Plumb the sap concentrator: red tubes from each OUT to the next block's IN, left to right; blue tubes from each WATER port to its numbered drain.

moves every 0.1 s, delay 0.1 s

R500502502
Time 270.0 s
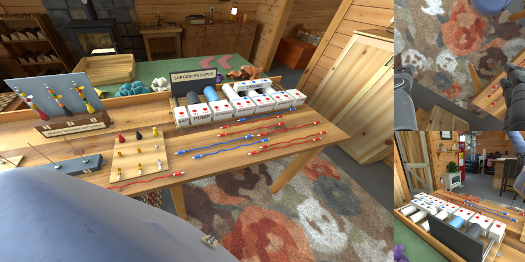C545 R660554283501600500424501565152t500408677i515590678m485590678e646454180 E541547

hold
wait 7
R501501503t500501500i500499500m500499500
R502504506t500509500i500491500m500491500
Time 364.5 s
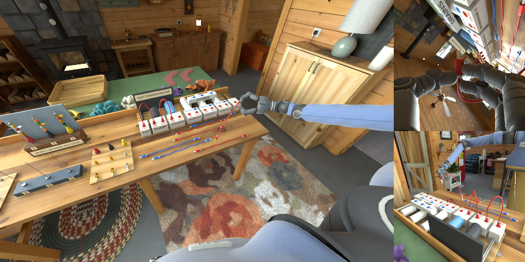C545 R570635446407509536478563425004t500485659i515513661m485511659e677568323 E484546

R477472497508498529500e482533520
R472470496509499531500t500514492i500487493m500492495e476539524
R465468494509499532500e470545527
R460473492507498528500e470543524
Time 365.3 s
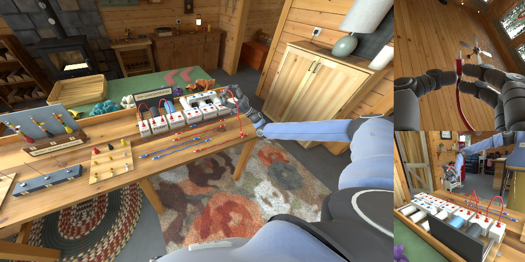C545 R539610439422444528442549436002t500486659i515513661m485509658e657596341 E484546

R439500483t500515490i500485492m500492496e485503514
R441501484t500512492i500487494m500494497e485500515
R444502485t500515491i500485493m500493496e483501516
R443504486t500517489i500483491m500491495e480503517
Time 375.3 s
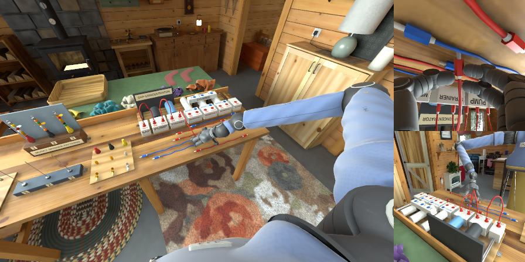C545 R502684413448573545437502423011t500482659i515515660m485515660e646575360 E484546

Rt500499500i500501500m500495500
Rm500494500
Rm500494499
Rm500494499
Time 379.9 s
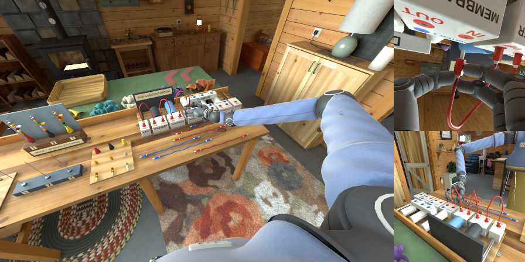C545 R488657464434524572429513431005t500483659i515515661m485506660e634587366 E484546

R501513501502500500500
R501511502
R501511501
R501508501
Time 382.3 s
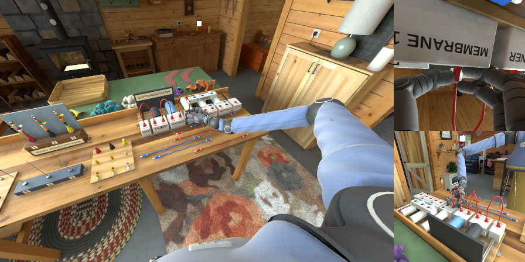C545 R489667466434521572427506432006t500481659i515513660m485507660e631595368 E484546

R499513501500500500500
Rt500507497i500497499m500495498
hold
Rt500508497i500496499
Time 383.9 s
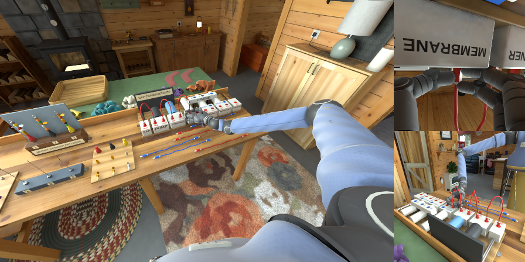C545 R489668467434520573426502433005t500482658i515512659m485507660e631597369 E484546

R499524500t500514493i500492496
hold
Ri500491496m500489494
hold
Rt500515493m500488494
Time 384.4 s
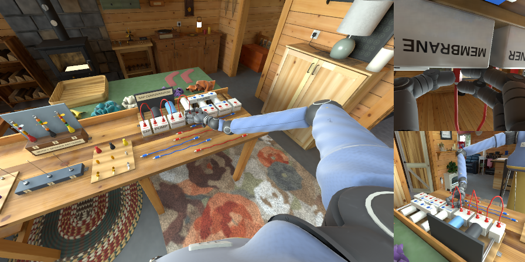C545 R489668468434520573426501433005t500482658i515512659m485507660e630597370 E484546

hold
R500525500t500516491i500490495m500487493
R500527500
R500528500
R500529500t500517491i500489495m500486493
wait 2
R500515500t500518490i500488494m500485492e504494500
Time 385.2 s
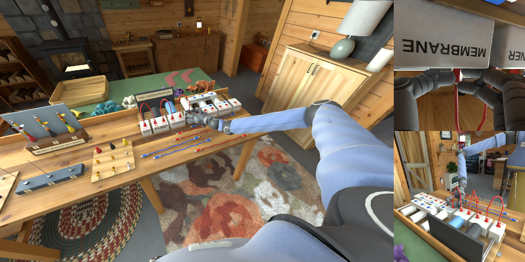C545 R489668468434520573426501433004t500482658i515512659m485507660e630597370 E484546

R500503500
R499501500t500514493i500492496m500491495
R499501500t500504498i500501499m500503499
R499501500t500498500i500506500m500511500
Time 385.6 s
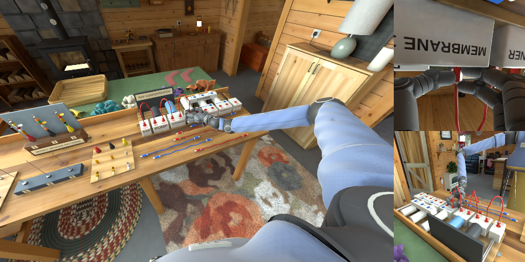C545 R489667466434521572426501433004t500483658i515512659m485507660e632594368 E484546

Rt500496501i500507501m500511500
Ri500507501m500510501
Rt500496501i500506502m500505501
Rt500499500m500501500
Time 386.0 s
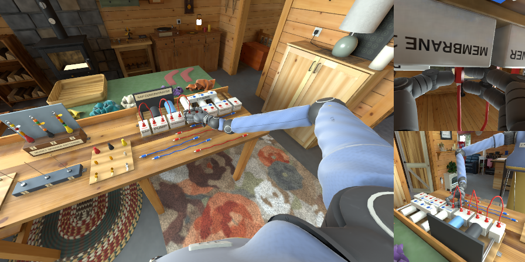C545 R488667464434521573426502433015t500480659i515517659m485518660e631594365 E484546

Ri500503501
Rt500501500
Rt500502500i500499500
R501501502i500498500
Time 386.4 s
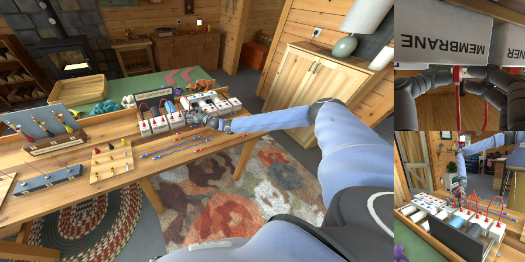C545 R488666464434520573426502433020t500478659i515522660m485520660e631595366 E484546

R501499502t500502499
R501498502
R502499502i500499500
hold
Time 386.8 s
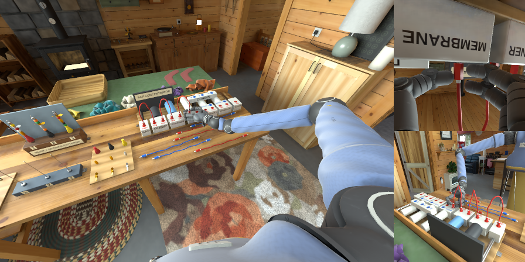C545 R488665464434520573426502433017t500480659i515520660m485520660e631594365 E484546

R501502501
Rt500503500i500496500m500496500
Rt500504500i500495500m500495500
Rt500499500i500495500m500495500
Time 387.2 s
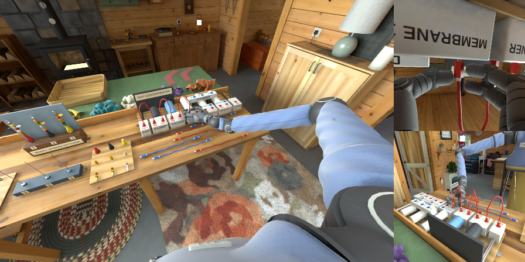C545 R489665464434520573426502433016t500480658i515519660m485519660e632594365 E484546

Ri500498500m500495500
Ri500500499m500495500
Rm500495500
Rm500495500
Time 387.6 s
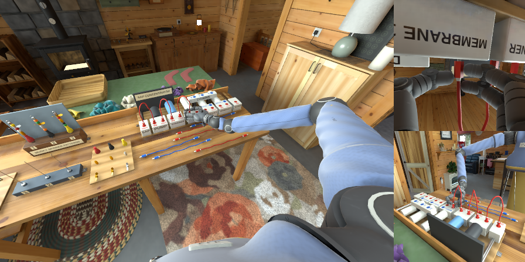C545 R489665464434520573426502433012t500480658i515516661m485513660e632594366 E484546

Rm500495500
Rm500495500
Rm500495500
Rt500502500m500499500
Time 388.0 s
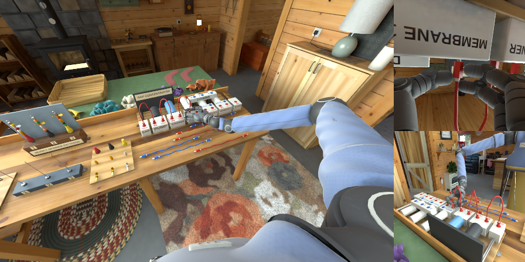C545 R489665464434520573426502433010t500479659i515516660m485508660e632594366 E484546

Rt500511496i500493497m500494496
Rt500519490i500487493m500488491
Rt500524485i500482490m500482488
Rt500522486
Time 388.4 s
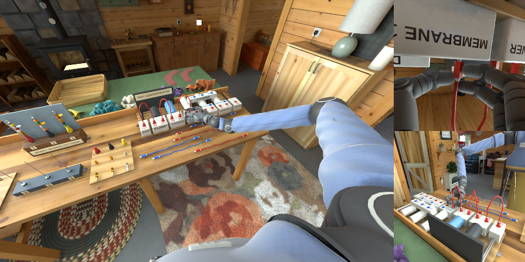C545 R489665464434520573426502433005t500482658i515513659m485506660e632594366 E484546

Ri500484492
hold
Ri500483492m500483490
Rt500521486
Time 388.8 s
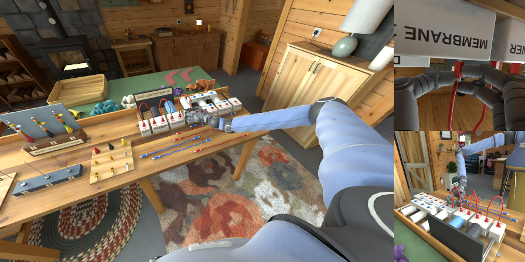C545 R489665464434521573426502433003t500483658i515513658m485505659e632594365 E484546

hold
Rt500522486
Ri500483491m500483489
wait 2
R500503502498500500500
R500504502497500500500
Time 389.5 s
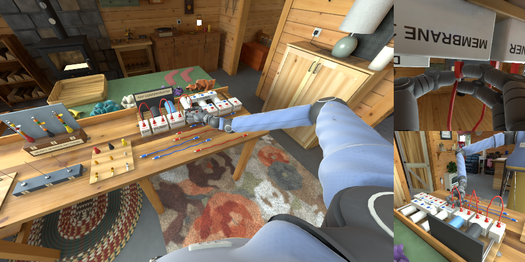C545 R489665464434521573426502433003t500483658i515513659m485505659e632594366 E484546

R501505502496500501500
R501506502495501501500
R501508502496501500500
R501511502
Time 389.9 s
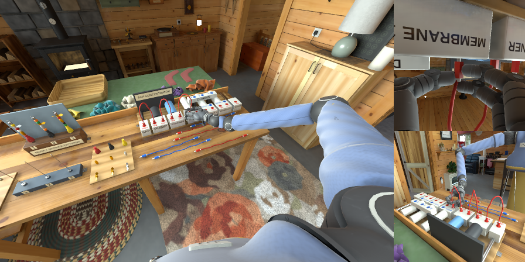C545 R489665465435525572425498433003t500483658i515513659m485505659e632592366 E484546

R501513502498500500500
R501516502
R501518502
R501519501
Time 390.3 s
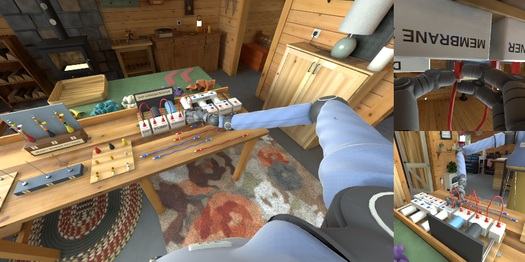C545 R489666466435526572425497434003t500483658i515513658m485505659e632593368 E484546

hold
hold
hold
hold
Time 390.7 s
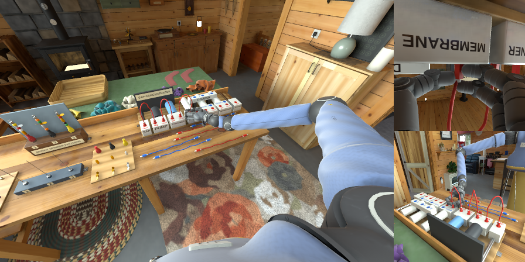C545 R489667467435526572425497434003t500483658i515513658m485505659e632593369 E484546

R501507501e503494500
R500500502e504491500
R500499502
R500498502
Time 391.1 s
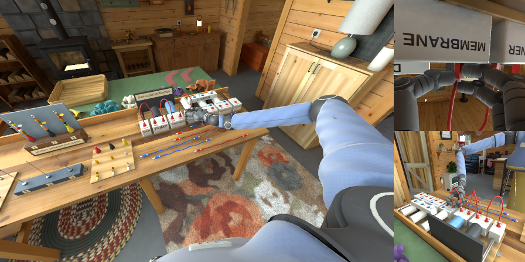C545 R489667466435527571425497434003t500483658i515513658m485505659e632592368 E484546

hold
hold
R500498501t500520488i500485493m500485491
Rt500509494i500495497m500498496
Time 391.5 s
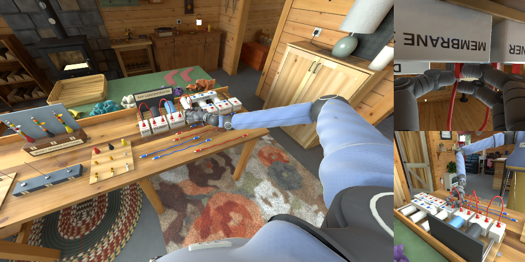C545 R488667464435527571425496433003t500483658i515513658m485505659e632592366 E484546

R500498501t500497500i500506501m500512500
R500498500t500493501i500510501m500516500
R502498498t500492501i500510502m500515500
R506501495t500494500
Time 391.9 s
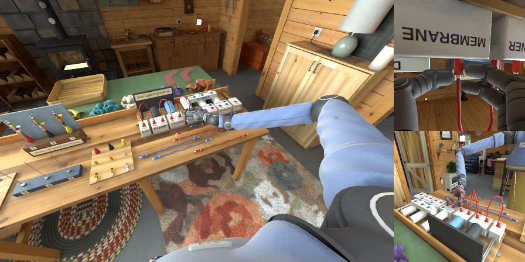C545 R488665464435526571425497433017t500479659i515519659m485517660e632592365 E484546

R511500490500499499500t500498499i500502500m500503500
R515499485499497496500
R518500479498493490500t500501500
R519502474496490483500e524460492
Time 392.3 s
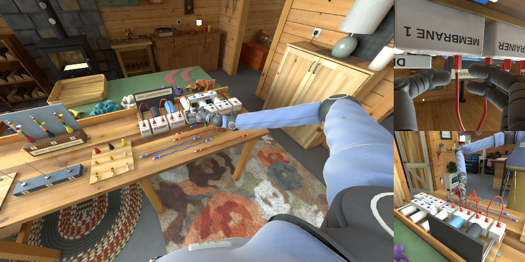C545 R493664458434529569427500431025t500475658i515523660m485523660e637589363 E484546

R517506471494485476500
R514508470493482471500
R514510468492480468500
R514511467492479466500
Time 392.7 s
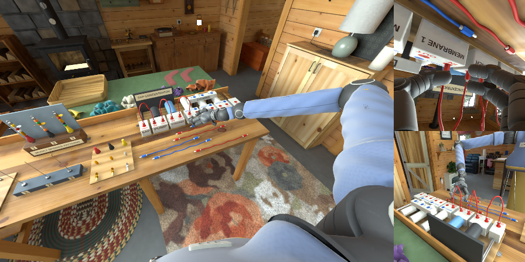C545 R499666445436557552447517417024t500476659i515523660m485523660e644573361 E484546

R514511466491478463500e469447526
R515512465491478461500e452443534
R514511466491478461500
R514511467491479462500e434463536
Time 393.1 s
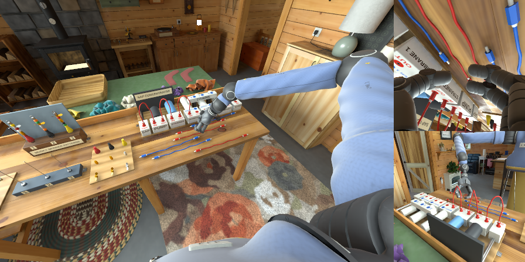C545 R505670428461588528487524404024t500476659i515523660m485523660e634553370 E484546

R513510469492481465500e432476533
R511514470492482467500e427480531
R510516476494485472500
R507513483495488478500e434481520
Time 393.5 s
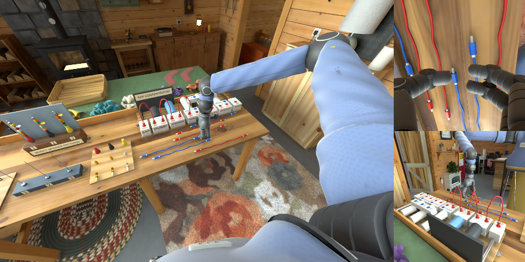C545 R511676414500599512524512404024t500476659i515523660m485523660e609545383 E484546

R506513490496493486500e453483512
R504510496498497492500
R503508499
hold
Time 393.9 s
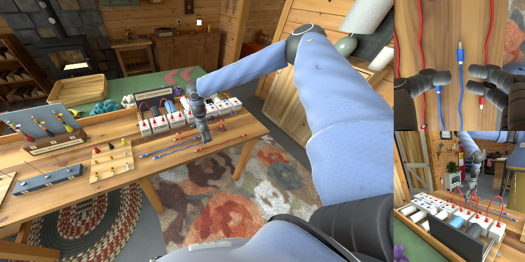C545 R514679410516598509534503406024t500476659i515523660m485523660e593541389 E484546

hold
hold
hold
hold
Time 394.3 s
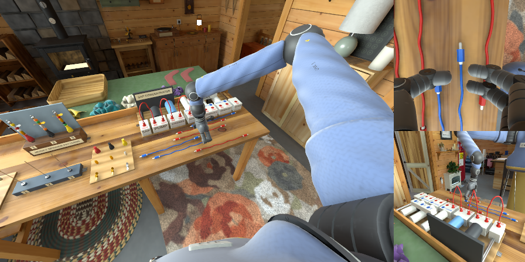C545 R514680410517598509534503406024t500476659i515523660m485523660e591541389 E484546

R500501500500499500500
hold
R500502500
hold
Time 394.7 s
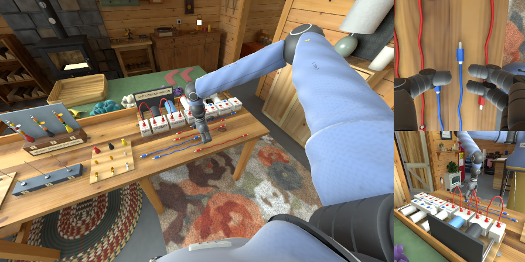C545 R514679410517598509535503406024t500476659i515523660m485523660e591541389 E484546

R500502501
hold
R502504502
R505509503
R508515503499499500500
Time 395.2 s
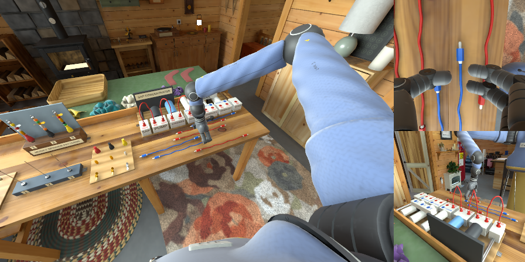C545 R514680410517598509535503406024t500476659i515523660m485523660e591541389 E484546

R511520504498498499500
R511522505499498499500
R507519504
R503515502t500505500i500494500m500494500
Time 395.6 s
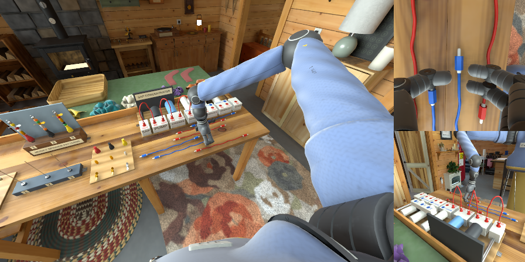C545 R518687411518598508537501407024t500476659i515523660m485523660e592546389 E484546

R501510502i500490500m500490500
R501507501i500495500m500496500
Rt500503500i500495500m500497502
R501505502t500503500i500497500m500498502
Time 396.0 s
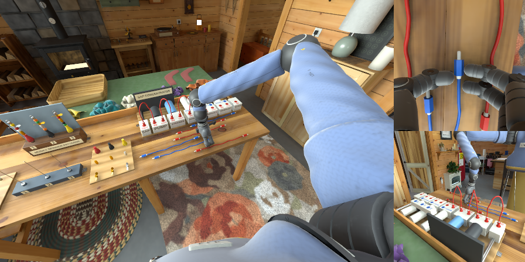C545 R519690411518598508537501407012t500480659i515516660m485515658e592548389 E484546

Rt500503500
R501505503500500500500t500501499m500501501
Rt500501498i500498499m500500501
Rt500502499i500497499m500499501
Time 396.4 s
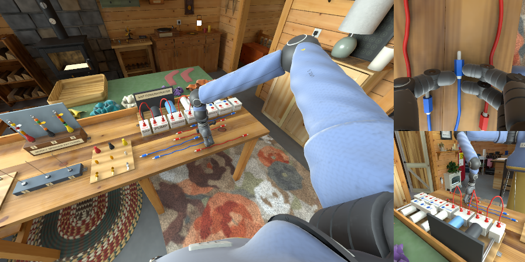C545 R519690412517598508537501407008t500483659i515514660m485514658e593548390 E484546

hold
hold
Rt500502499
hold
R501504502
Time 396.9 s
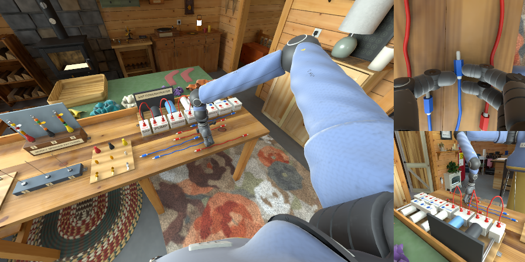C545 R519690412517598508537501407007t500484658i515513660m485514658e593548390 E484546

R501502502
R501499502e498487500
R501493501i500497499
R500485501501500501500t500503499m500498500
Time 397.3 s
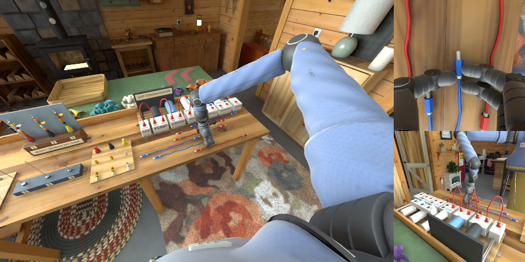C545 R519690411517598508537501407007t500484658i515513660m485514659e592548389 E484546

R501477501502500504500i500496498
R503473501503500509500t500504498m500497499
R506472501505500515500t500505498i500495498
R507474502507501519500m500497499e568484471
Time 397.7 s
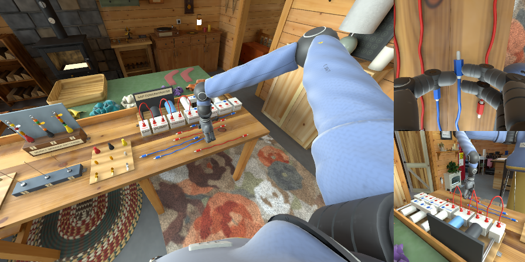C545 R519679411508599512537508407006t500484658i515513660m485513659e601542386 E484546

R507478503508501521500t500506497i500494497m500496498e570489466
R506482503508500521500t500506497i500493497e570499462
R506485503508500521500t500507497m500495498e568509459
R506485504508500522500t500507496e569515453
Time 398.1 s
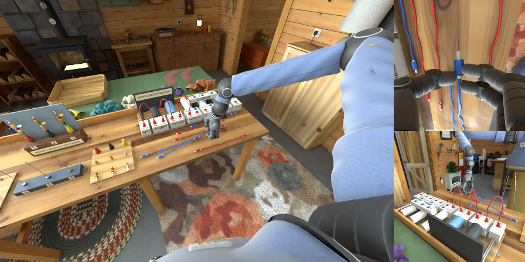C545 R521669413481595524530529409005t500484658i515513660m485512659e629541373 E484546

R507485504509500523500t500508496i500492496m500495497e565519450
R507485503509500523500t500509495i500491496m500494497
R506484503509500524500
R507481504510500526500
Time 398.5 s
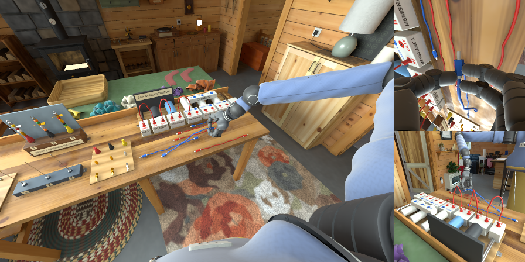C545 R522661414454581536518548414005t500485658i515513661m485511659e654549353 E484546

R508480505512500529500t500510494i500489495m500494496
R508477507513500531500
R509474510513500532500t500511494m500493496
R509471513514501533500
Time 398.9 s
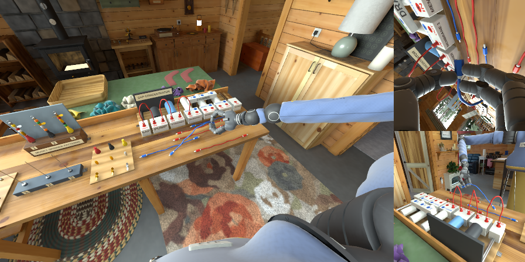C545 R524650416428550547495565424004t500485659i515513661m485511659e672560333 E484546

R509469516514501533500t500512493i500488494m500492496e506515489
R510467518514501533500
R508465519514500533500t500513492i500487493m500491495
R508465519514501533500
